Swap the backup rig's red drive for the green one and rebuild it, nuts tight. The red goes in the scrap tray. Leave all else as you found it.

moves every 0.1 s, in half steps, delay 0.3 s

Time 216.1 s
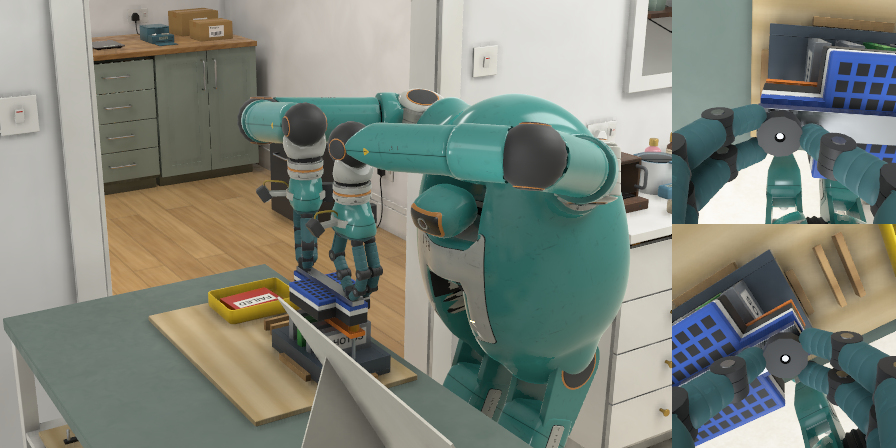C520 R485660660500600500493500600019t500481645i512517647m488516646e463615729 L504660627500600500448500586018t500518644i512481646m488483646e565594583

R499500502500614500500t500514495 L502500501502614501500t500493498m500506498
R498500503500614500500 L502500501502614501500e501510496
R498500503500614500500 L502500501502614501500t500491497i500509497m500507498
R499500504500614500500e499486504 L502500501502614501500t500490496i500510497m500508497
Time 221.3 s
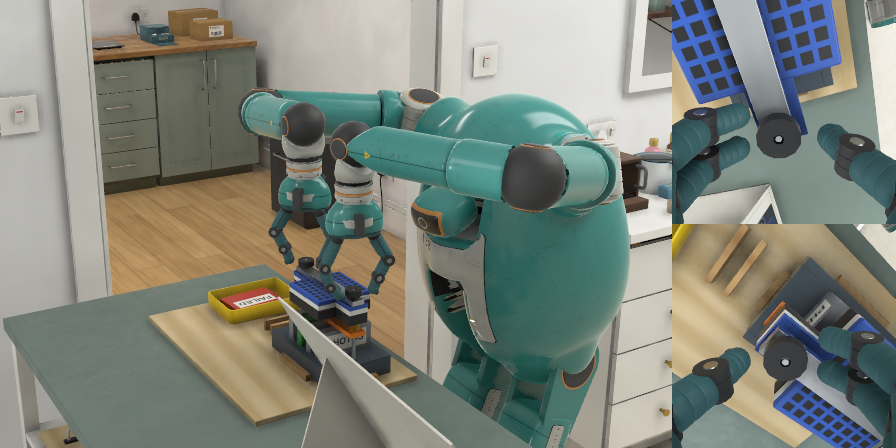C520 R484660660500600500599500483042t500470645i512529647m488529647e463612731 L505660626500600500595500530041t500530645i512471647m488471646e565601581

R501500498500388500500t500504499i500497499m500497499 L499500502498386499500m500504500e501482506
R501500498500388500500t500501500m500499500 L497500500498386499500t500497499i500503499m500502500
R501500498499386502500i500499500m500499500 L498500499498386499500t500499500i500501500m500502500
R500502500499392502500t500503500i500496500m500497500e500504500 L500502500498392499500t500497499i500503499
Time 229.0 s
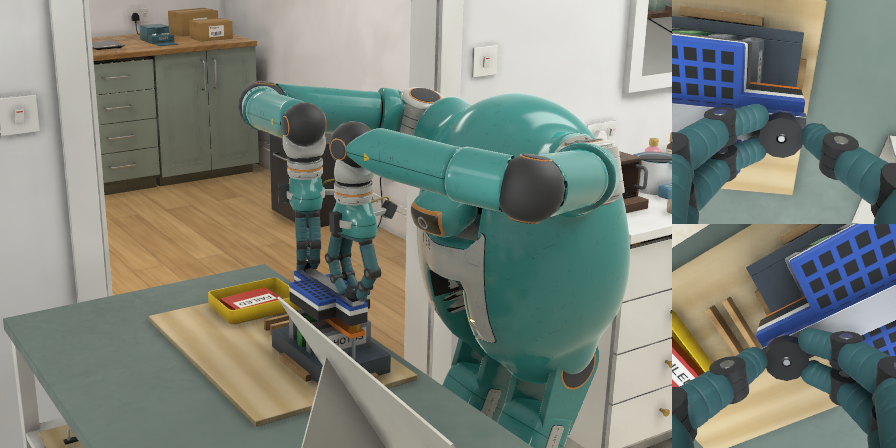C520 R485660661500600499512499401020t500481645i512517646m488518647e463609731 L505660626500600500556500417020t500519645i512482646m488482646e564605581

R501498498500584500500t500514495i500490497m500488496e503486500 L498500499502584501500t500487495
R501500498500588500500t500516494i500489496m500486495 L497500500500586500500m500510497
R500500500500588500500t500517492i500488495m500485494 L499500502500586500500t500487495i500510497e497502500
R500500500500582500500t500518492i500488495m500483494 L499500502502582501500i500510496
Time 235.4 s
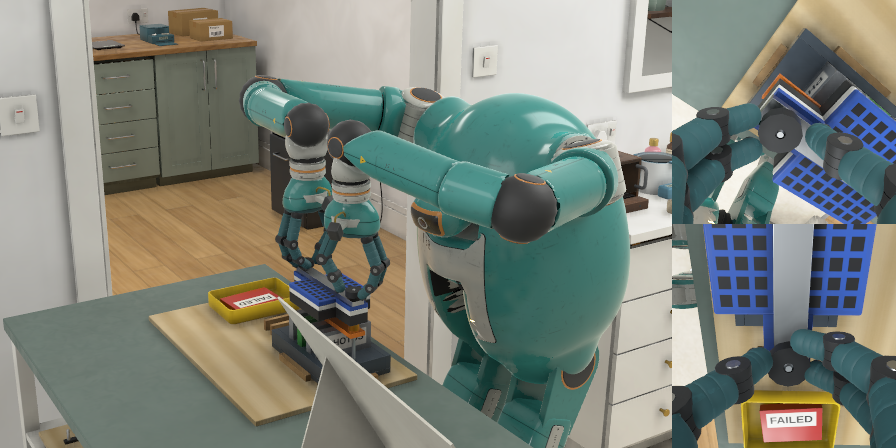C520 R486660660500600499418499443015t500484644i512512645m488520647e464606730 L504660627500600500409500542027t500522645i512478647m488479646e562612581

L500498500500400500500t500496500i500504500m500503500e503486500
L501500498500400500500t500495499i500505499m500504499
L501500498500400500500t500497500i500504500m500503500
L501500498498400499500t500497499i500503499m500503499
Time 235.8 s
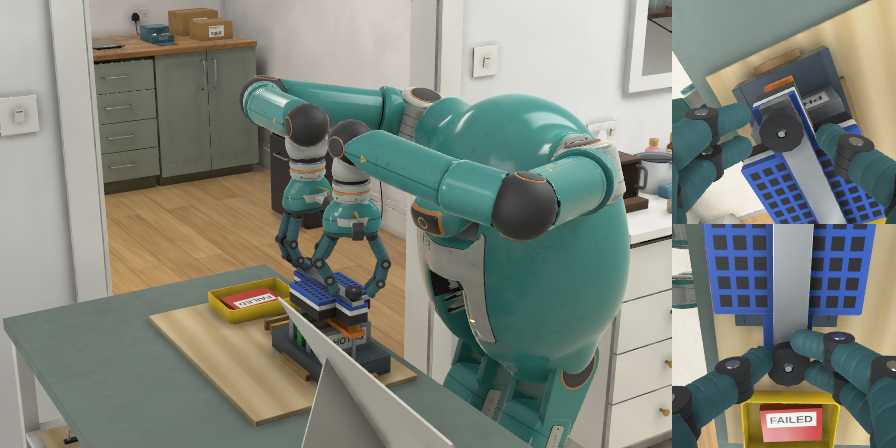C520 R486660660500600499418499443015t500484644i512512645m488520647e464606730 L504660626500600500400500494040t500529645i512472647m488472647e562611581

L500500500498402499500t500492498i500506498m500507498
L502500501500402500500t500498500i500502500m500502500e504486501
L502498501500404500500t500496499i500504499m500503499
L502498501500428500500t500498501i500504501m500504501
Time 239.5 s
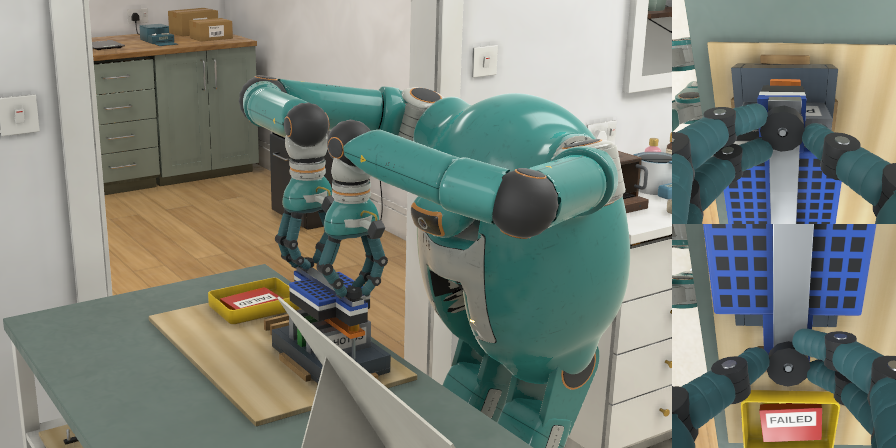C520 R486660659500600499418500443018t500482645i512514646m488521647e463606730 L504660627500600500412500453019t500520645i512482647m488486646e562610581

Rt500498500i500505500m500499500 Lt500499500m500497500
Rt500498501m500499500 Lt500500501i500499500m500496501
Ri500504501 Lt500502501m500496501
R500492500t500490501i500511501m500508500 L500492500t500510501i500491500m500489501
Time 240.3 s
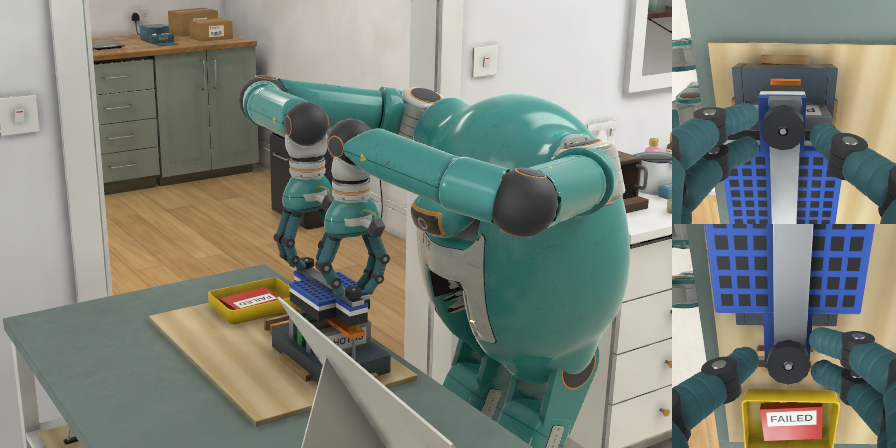C520 R486659660500600499418500443037t500473646i512526647m488527647e463606730 L504659627500600500411500454036t500528646i512474647m488474647e562610581

R507410539t500499500 L538410488e537438497
R508418555 L553420484e556434491
R510428566 L562430483e560452489
R508450557e506466551 L553452484e551470490
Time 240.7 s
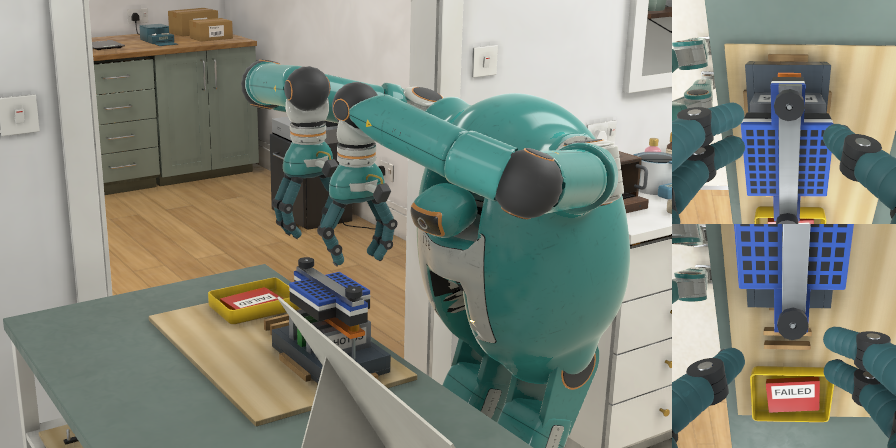C520 R486643663500600500418500443049t500466645i512532647m488533647e465598731 L507643625500600500411500454049t500534645i512467647m488467647e563603581

R505466538e509462539 L535468488e542470496
R502484518e508472520 L519484494e526478499
Re503490507 Le510492500
L501498498500500500500
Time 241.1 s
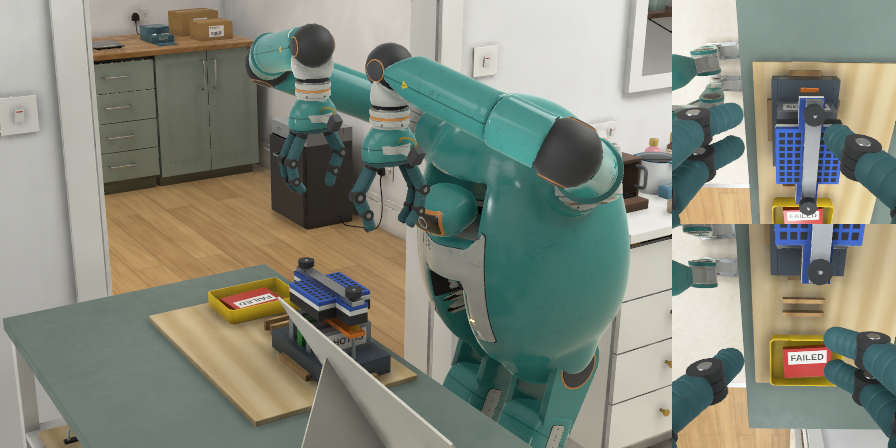C520 R488630674500600499418499443050t500466645i512532647m488533647e466590742 L517630622500600500412500453049t500534645i512467647m488467647e575592579

hold
L500502500
hold
hold
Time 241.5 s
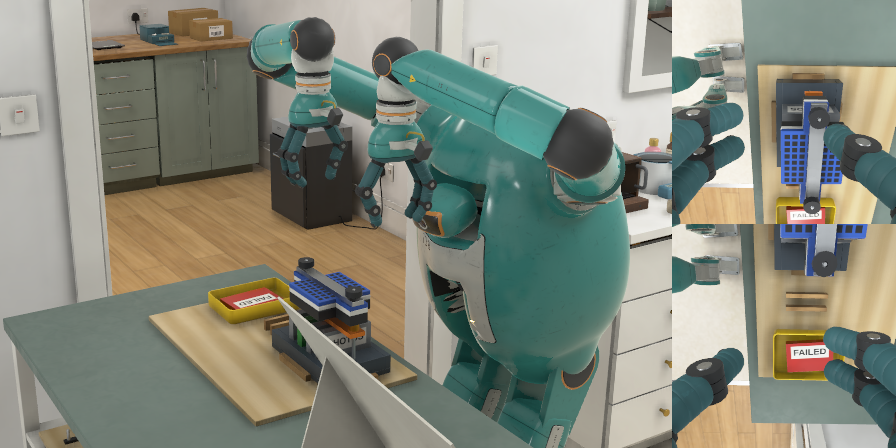C520 R488627676500600500418500443050t500466645i512532647m488533647e467586745 L520628621500600500411500453049t500534645i512467647m488467647e579589579

L498500499
hold
hold
hold
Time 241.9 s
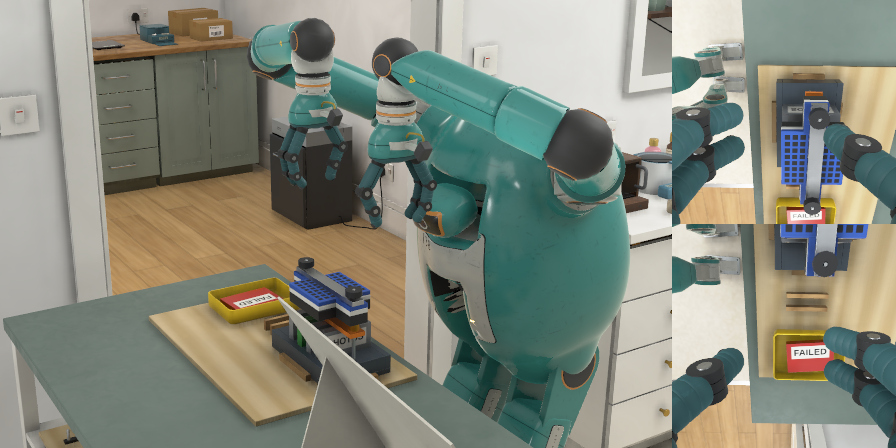C520 R488628676500600500418500443050t500466645i512532647m488533647e467587745 L520628622500600500411500453049t500534645i512467647m488467647e579589579

hold
hold
hold
hold
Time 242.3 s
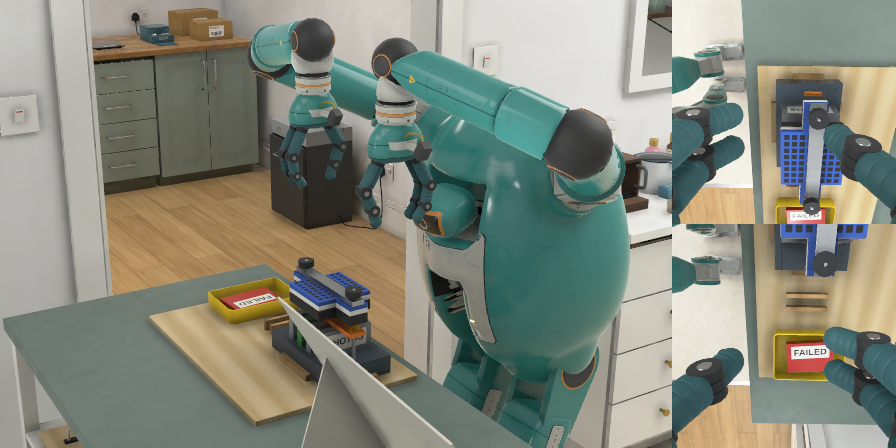C520 R488628676500600500418500443050t500466645i512532647m488533647e467587745 L520628621500600500411500453049t500534645i512467647m488467647e579589579

done
